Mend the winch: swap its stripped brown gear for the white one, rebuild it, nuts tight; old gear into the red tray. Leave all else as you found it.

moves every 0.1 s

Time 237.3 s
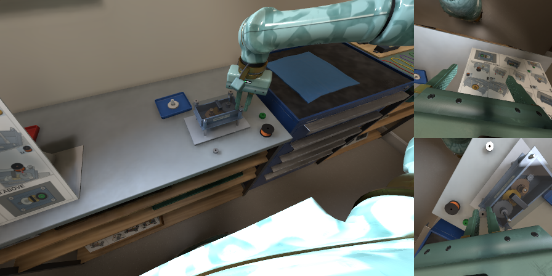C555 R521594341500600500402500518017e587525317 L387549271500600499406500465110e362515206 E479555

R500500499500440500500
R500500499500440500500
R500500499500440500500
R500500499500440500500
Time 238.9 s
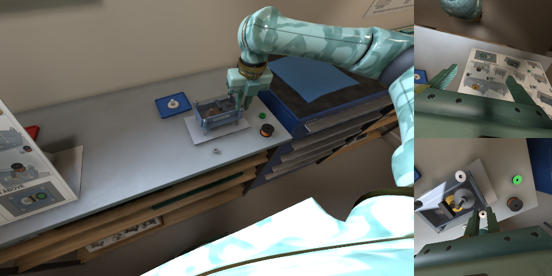C555 R521593341500600500597500524017e589543317 L387549271500600499406500465110e362515206 E479555

R500500500500440500500
R500499500500440500500
R500499500500440500500
R500499500500440500500e499508500
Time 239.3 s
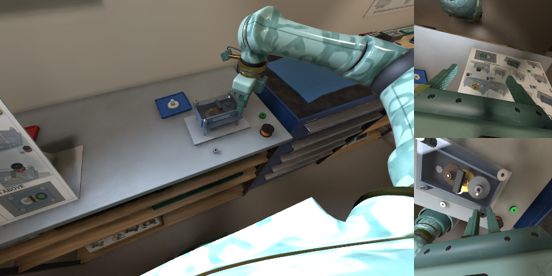C555 R521593341500600500542500591017e588548317 L387549271500600499406500465110e362515206 E479555

R500499500500444500500
R500500500500464500500
hold
R500500499500498500500
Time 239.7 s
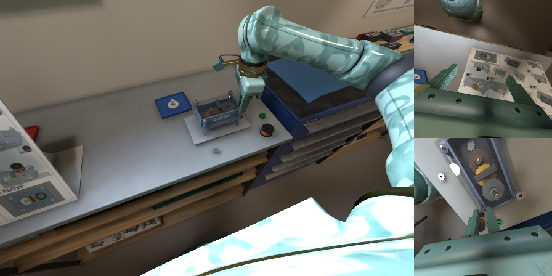C555 R521593341500600500490500599017e588550317 L387549270500600499406500465110e362515206 E479555

hold
R500500499500504500510
R500500499500525500508
R500499500500547500500
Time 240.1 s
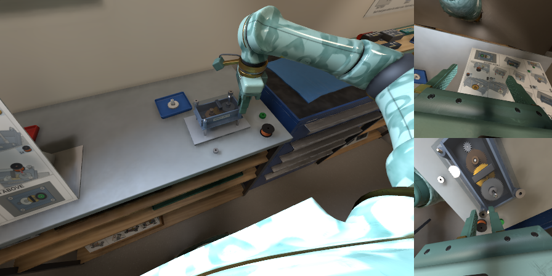C555 R521593341500600500504500600025e588549317 L387549270500600499406500465110e362515206 E479555

R500499500500557500500
R500499500500559500500
R500499500500560500500
R500499500501561500500
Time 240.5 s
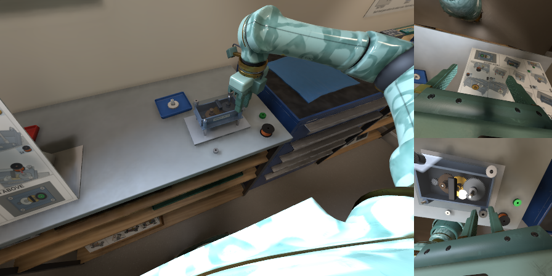C555 R521593341500600500579500562025e589544317 L387549270500600499406500465110e362515206 E479555

R500499499501561500500
R500499499500560500500
R501500499500560500500
R501500500500560500500
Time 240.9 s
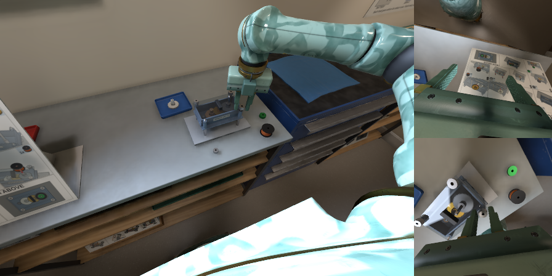C555 R521593341500600500599500488025e589540317 L387549270500600499406500465110e362515206 E479555

R500499500500560500500
R500499500500560500500
R500499499500560500500
R500499499500560501500
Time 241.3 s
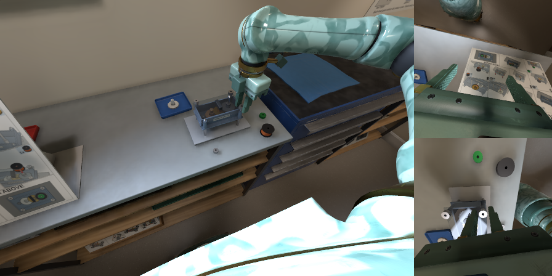C555 R521593341500600500553500415025e589536317 L387549270500600499406500465110e362515206 E479555

R500500499500560501500
R501500500500560500500e500487499
R500499500499560500500
R500499500499560500500
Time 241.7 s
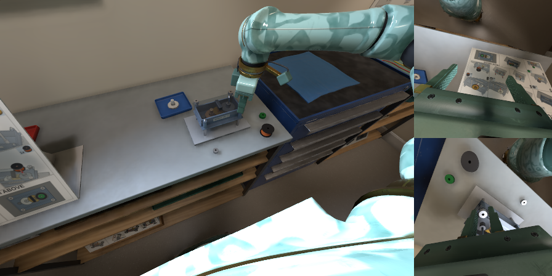C555 R521593341500600500457500410025e589531317 L387549271500600499406500465110e362515206 E479555

R500500499500560500500
R500499499500560500500
R500499499500560500500
R500499500500561500500
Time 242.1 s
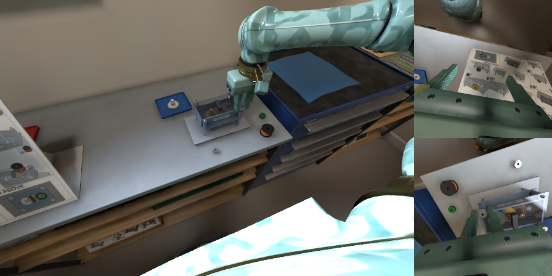C555 R521593341500600500403500477025e588527317 L387549271500600499406500465110e362515206 E479555

R500500500500560500500
R501500500500560500500
R500499499500560501500e497486499
R500499499500556501500
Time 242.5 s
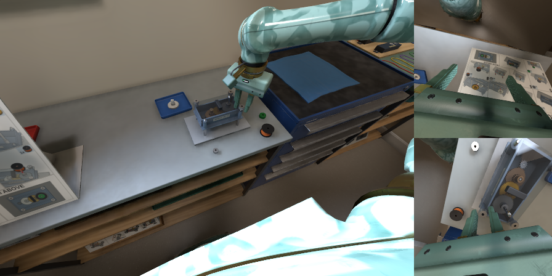C555 R521593341500600500415500553025e587522317 L387549271500600499406500465110e362515206 E479555

R500499499500535500500
R500500500500513500500
hold
R501500499500500500500
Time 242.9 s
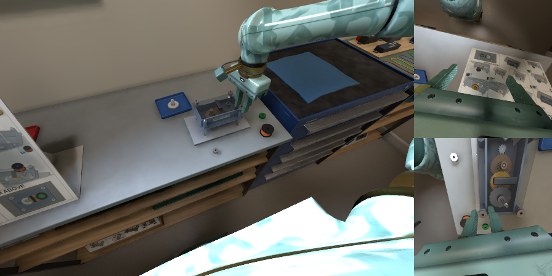C555 R520594341500600500445500583025e586520316 L387550271500600499406500465110e362516206 E479555

R501499499
R500499500500496500484
R500499500500475500500
R500500499500452500500
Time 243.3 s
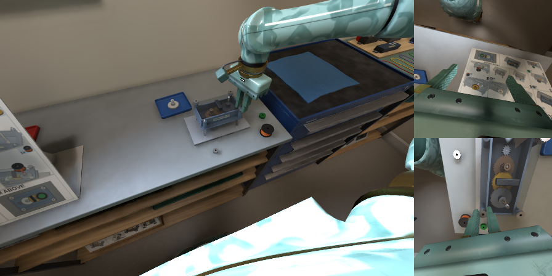C555 R521593341500600500433500574016e586521317 L387550271500600499406500465110e362516206 E479555

R500500499500442500500
R500500499500440500500
R500500499500440500500
R500500499500440500500
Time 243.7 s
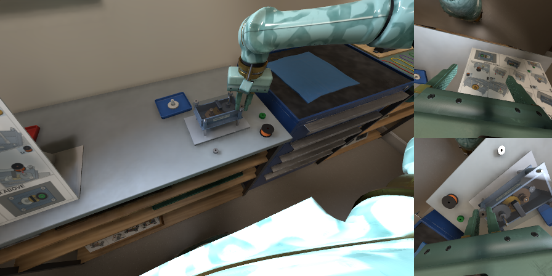C555 R521593341500600500400500496016e588526317 L387549271500600499406500465110e362516206 E479555

R500500499500440500500
R500500499500440500500
R500500499500440500500
R500500499500440500500
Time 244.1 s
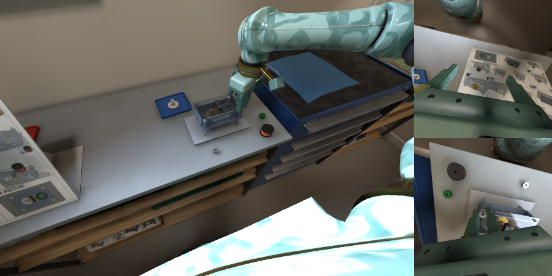C555 R521593341500600500432500427016e589531317 L387549271500600499406500465110e362516206 E479555

R500500499500440500500e502507500
R500500499500439500500
R500500499500439500500
R500500499500440500500
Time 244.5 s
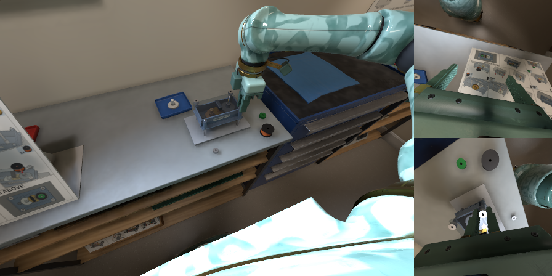C555 R521593341500600500526500403016e589534317 L387549271500600499406500465110e362515206 E479555

R500500499500440500500
R500500499500440500500
R500500499500440500500
R500500499500440500500
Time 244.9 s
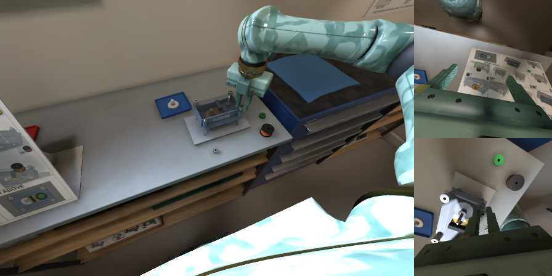C555 R521593341500600500591500459016e589539317 L387549271500600499406500465110e362515206 E479555

R500500499500440500500
R500500499500440500500
R500500499500440500500
R500500499500440500500
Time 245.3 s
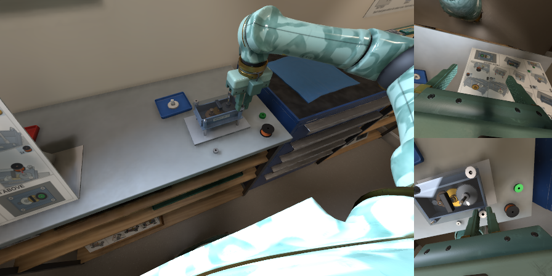C555 R521593341500600500594500535016e589544317 L387549271500600499406500465110e362515206 E479555

R500500499500440500500
R500500499500439500500
R500500499500440500500
R501500499500444500500e498507500
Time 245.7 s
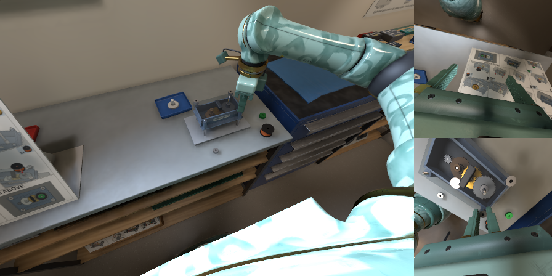C555 R521593341500600501521499598016e588549317 L387549271500600499406500465110e362515206 E479555

R501500499500465500500
R501500499500487500500
hold
hold
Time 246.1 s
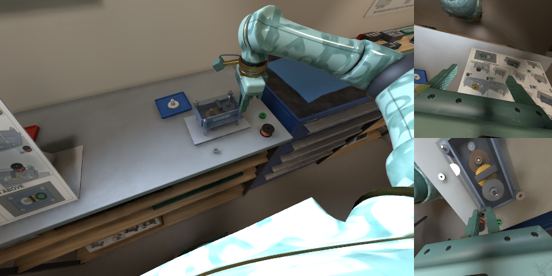C555 R521593341500600501489499599016e588550317 L387549270500600499406500465110e362515206 E479555

R500500499500525500510
R500500499500549500509
R501500499500560500500
R501499500500561500500
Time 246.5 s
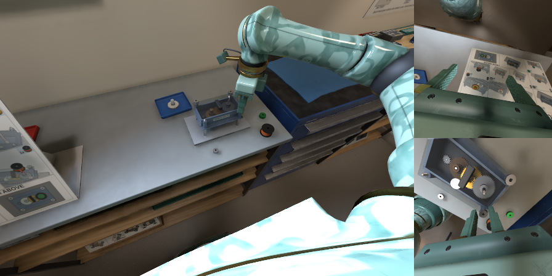C555 R521593341500600500545500589025e589547317 L387549270500600499406500465110e362515206 E479555

R500499500500560500500
R500499500500560500500
R500499500500560500500
R500499500500561500500
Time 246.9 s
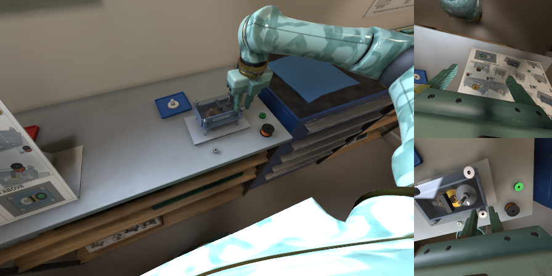C555 R521593341500600500595500532025e589542317 L387549270500600499406500465110e362515206 E479555

R500499500500561500500
R500499499500560500500
R500499499500560500500
R501499499500560500500
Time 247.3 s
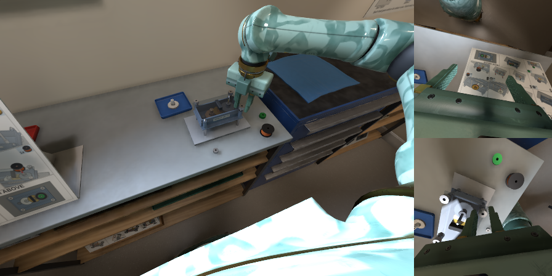C555 R521593341500600500584500446025e589538317 L387549270500600499406500465110e362515206 E479555

R501500500500560500500
R500500500500560500500
R500499500500560500500
R500499499500560500500
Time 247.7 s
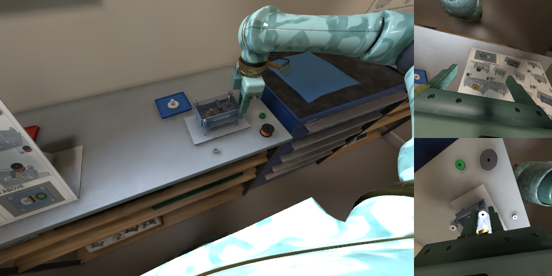C555 R521593341500600500500500400025e589534317 L387549270500600499406500465110e362515206 E479555

R500499499500560500500e497486500
R500500500500560500500
R500499500500560500500
R500500499500556501500
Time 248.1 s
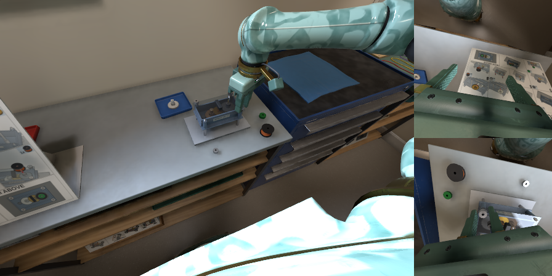C555 R521593341500600500422501437025e588528317 L387549271500600499406500465110e362515206 E479555

R500499499500536501500
hold
hold
R501500500
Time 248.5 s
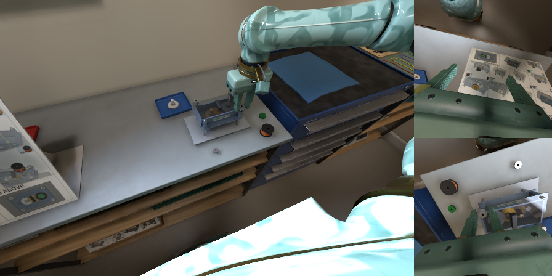C555 R521593341500600500406500465025e588527317 L387549271500600499406500465110e362515206 E479555

R501500500500496500484
R500500500500475500500
R500500500500453500500
R500500500500442500500
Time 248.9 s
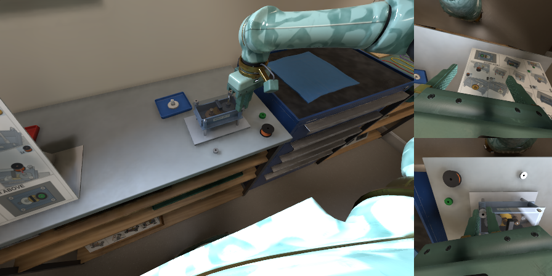C555 R521593341500600500424500435016e589529317 L387549271500600499406500465110e362515206 E479555

R500500500500440500500
R500500500500440500500
R500500500501440500500
R500500500501440500500
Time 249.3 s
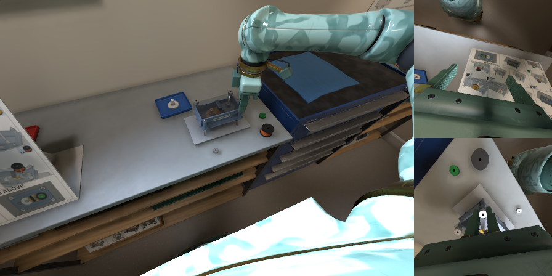C555 R521593341500600500503500400016e589534317 L387549271500600499406500465110e362515206 E479555

R500500500500439500500
R500500500500440500500e501507500
R500500500501440500500
R500500500500440500500
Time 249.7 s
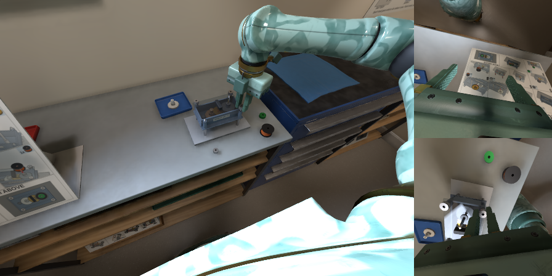C555 R521593341500600500580500439016e589538317 L387549271500600499406500465110e362515206 E479555

R500500500500440500500
R500500500500440500500
R500500500500440500500
R500500499500439501500
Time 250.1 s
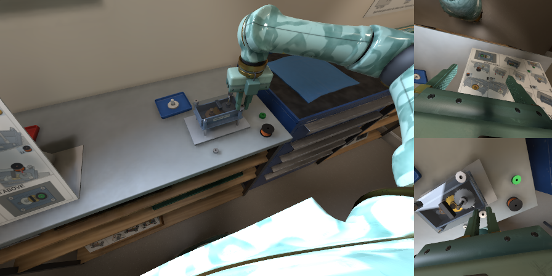C555 R521593341501600500597500524016e589542318 L387549271500600499406500465110e362515206 E479555

R501499499500440501500
R501499500500440500500
R500499500501440500500
R500499500500440500500
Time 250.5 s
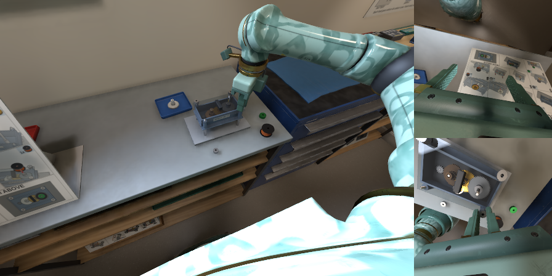C555 R521593341500600500542500591016e589547317 L387549271500600499406500465110e362515206 E479555

R500499499500444500500
R501499499500465500500
R501500499500487500500
hold
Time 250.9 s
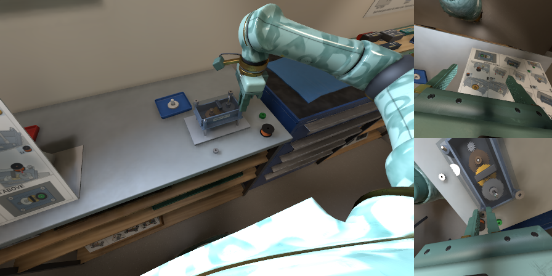C555 R521592341500600500489500599016e588550317 L387549271500600499406500465110e362515206 E479555

R501500500
R500499500
R500496500
R501492500500503500500
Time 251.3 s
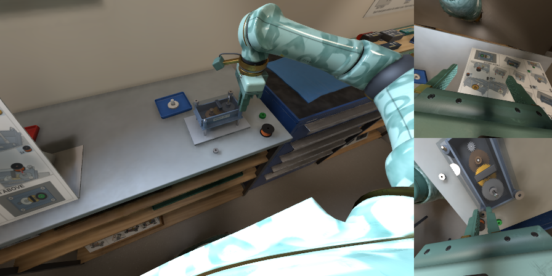C555 R521592341500600500490500599016e588550317 L387549271500600499406500465110e362515206 E479555

R504489501500520500500
R508488503500539500500
R514492506500549500500
R519498509500553500500
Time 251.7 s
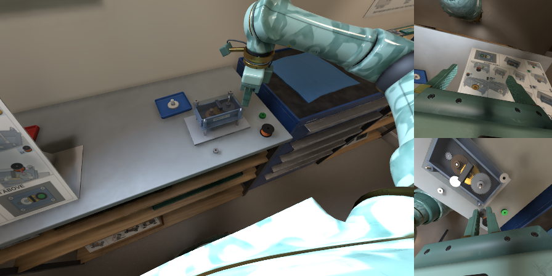C555 R524588343500600500537500593016e590545316 L387549271500600499406500465110e362515206 E479555

R522507510500556500500
R521513510500558500500
R519519509501558500500
R516522507501559500500
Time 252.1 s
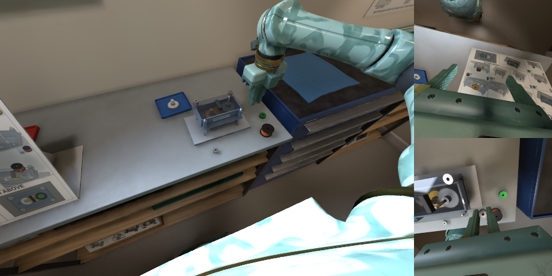C555 R533593347500600500594500534016e596543313 L387549271500600499406500465110e362515206 E479555

R513524506500559500500
R510525505500559500500e504500497
R507527503500557500500
R505526502500555500500
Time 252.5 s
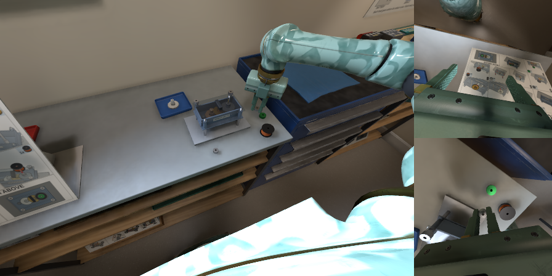C555 R537604349500600500586500450016e598544311 L387549270500600499406500465110e362515206 E479555

R503524500500552500500
R501522500500546500500
R500519500501528500500
R500517500501510500500
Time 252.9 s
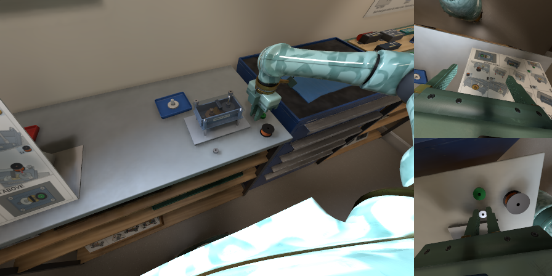C555 R538614350500600500540500408016e598547311 L387549270500600499406500465110e362515206 E479555

R500510499
R500503499500500500500
hold
hold
R500500500
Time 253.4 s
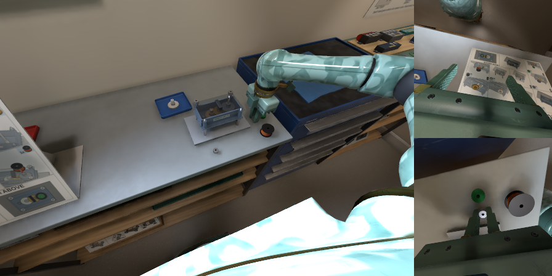C555 R538616350500600501538500408016e598548311 L387549271500600499406500465110e362515206 E479555

hold
hold
hold
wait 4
R500500500500500500510
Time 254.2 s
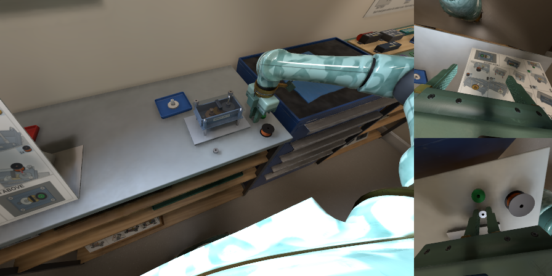C555 R538616350500600500539500408016e598548311 L387549270500600499406500465110e362515206 E479555

R500500500500500500509
hold
hold
R500497499
R500490499
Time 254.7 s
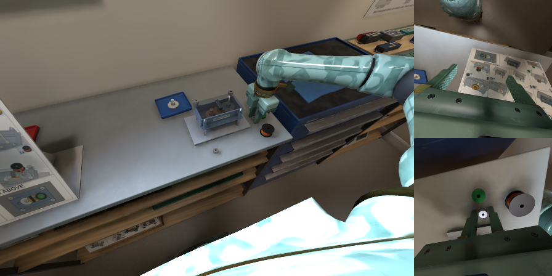C555 R538616350500600500539500408025e598548311 L387549270500600499406500465110e362515206 E479555

R500482499500504500500
R500477500500520500500
R499474500500536500500
R496471501500546500500
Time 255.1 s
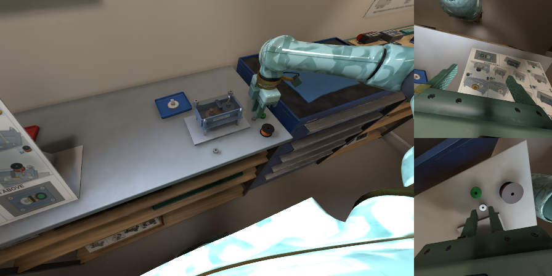C555 R538607350500600500512500401025e598544311 L387549270500600499406500465110e362515206 E479555

R493470503500551500500
R489471504499554500500
R486473505499556500500
R483476507500558500500
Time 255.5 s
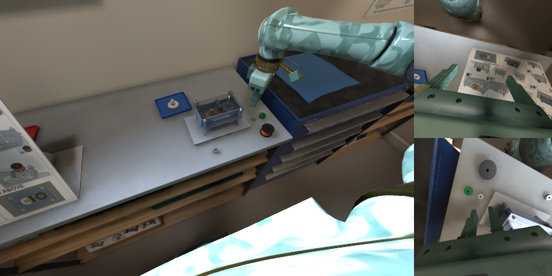C555 R533595351500600500438500421025e595537314 L387549270500600499406500465110e362515206 E479555

R480478508500559500500e481478511
R477481509500560500500
R476485510500560500500
R476490510500558500500
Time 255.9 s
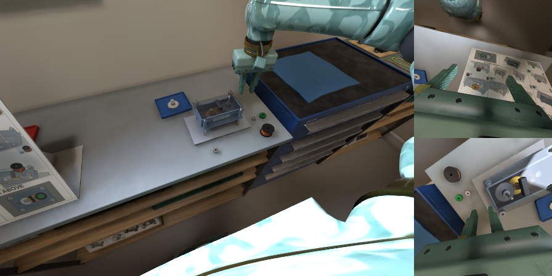C555 R524587355501600500400501498025e586528318 L387549270500600499406500465110e362515206 E479555

R476494510500557501500
R479499508501555501500
R484503506501552500500
R490505504500547500500
